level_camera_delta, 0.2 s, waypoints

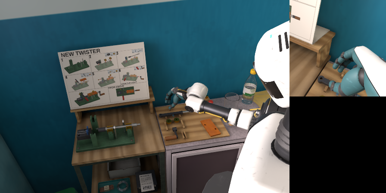R 76 799 1016, -46 89 7, -21 -19 96, 27, tips 15 26 125, 24 68 125, 6 68 126, -10 40 66, -21 39 59. Base. Camera 911, -4 59 81, 100 7 0

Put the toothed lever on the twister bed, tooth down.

R563506520491502498501t500500500i500500500m500500500r500500500l500500500 B500500500
